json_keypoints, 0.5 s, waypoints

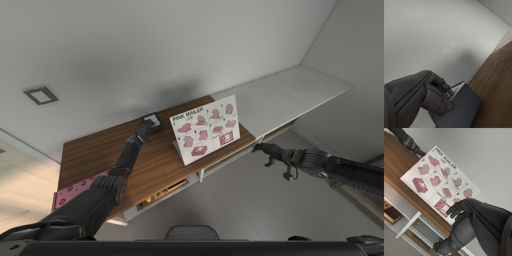R 411 -313 1043, 15 9 -99, 86 49 17, 62, tips 12 2 104, 18 77 105, 4 76 105, -11 77 102, -23 78 91. L 703 264 938, 66 -11 -74, -73 12 -67, 10, tips 13 -28 104, 18 -50 105, 3 -51 105, -11 -48 103, -23 -47 92. Base. Head 0 49. Camera 130 -2 1570, 66 0 -75, 0 -100 0
{"right": {"points": [392.7, -323.0, 1161.4, 375.5, -332.8, 1036.1, 445.9, -292.7, 1050.3], "thumb": [12.4, 1.9, 104.4], "index": [18.1, 77.0, 105.2], "middle": [3.7, 76.5, 105.0], "ring": [-10.7, 76.9, 102.2], "little": [-23.0, 78.3, 90.5]}, "left": {"points": [623.2, 276.3, 1027.1, 691.9, 265.4, 928.2, 713.7, 261.8, 948.2], "thumb": [13.4, -28.2, 103.7], "index": [17.9, -50.0, 105.2], "middle": [3.1, -51.1, 104.8], "ring": [-10.9, -47.9, 102.7], "little": [-23.3, -47.0, 91.7]}, "base": [0.0, 0.0, 0.000], "head": [-0.001, 0.852]}

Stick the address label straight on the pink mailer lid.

{"right": {"points": [394.0, -322.9, 1161.0, 376.6, -332.6, 1035.8, 447.1, -292.5, 1049.9], "thumb": [12.2, 1.8, 103.8], "middle": [4.1, 75.9, 105.6], "ring": [-10.7, 77.1, 102.2], "little": [-22.8, 77.6, 90.5]}, "left": {"points": [615.8, 279.4, 1052.6, 687.6, 268.1, 956.5, 703.3, 265.5, 970.9], "thumb": [13.2, -32.3, 102.7], "index": [17.8, -45.2, 103.4], "middle": [3.2, -47.7, 104.0], "ring": [-10.5, -44.4, 101.4], "little": [-23.3, -45.9, 91.7]}, "base": [-0.1, 0.1, 0.000]}
